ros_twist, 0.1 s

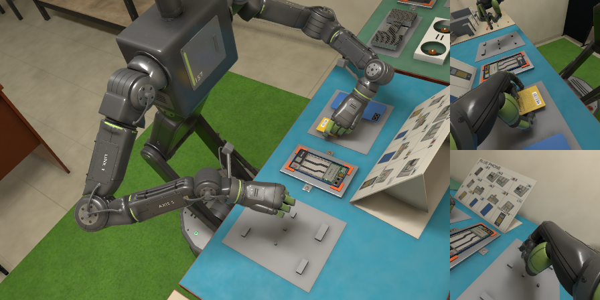R 438 -180 104, 27 40 -87, 90 20 38, 0, tips 21 44 80, 18 48 124, 6 44 74, -10 40 66, -22 39 60. L 398 165 19, -41 0 -91, 0 100 0, 41, tips 15 -8 117, 15 -85 118, 6 -44 74, -10 -40 66, -22 -39 60. Base. Camera 750 -620 1010, -47 43 -77, 81 56 -18

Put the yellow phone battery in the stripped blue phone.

right_twist: {linear: {x: 0.000, y: 0.000, z: 0.000}, angular: {x: 0.00, y: 0.00, z: 0.00}}
right_gripper: {position: 0.000}
right_thumb: {thumb_x: 0.000, thumb_y: 0.000, thumb_z: 0.000}
right_index: {index_x: 0.000, index_y: 0.000, index_z: 0.000}
right_middle: {middle_x: 0.000, middle_y: 0.000, middle_z: 0.000}
right_ring: {ring_x: 0.000, ring_y: 0.000, ring_z: 0.000}
right_little: {little_x: 0.000, little_y: 0.000, little_z: 0.000}
left_twist: {linear: {x: -0.001, y: -0.002, z: -0.027}, angular: {x: 0.00, y: 0.00, z: 0.00}}
left_gripper: {position: 0.038}
left_thumb: {thumb_x: 0.000, thumb_y: -0.026, thumb_z: -0.040}
left_index: {index_x: 0.000, index_y: 0.026, index_z: -0.040}
left_middle: {middle_x: 0.000, middle_y: 0.000, middle_z: 0.000}
left_ring: {ring_x: 0.000, ring_y: 0.000, ring_z: 0.000}
left_little: {little_x: 0.000, little_y: 0.000, little_z: 0.000}
cmd_vel: {linear: {x: 0.000, y: 0.000}, angular: {z: 0.00}}
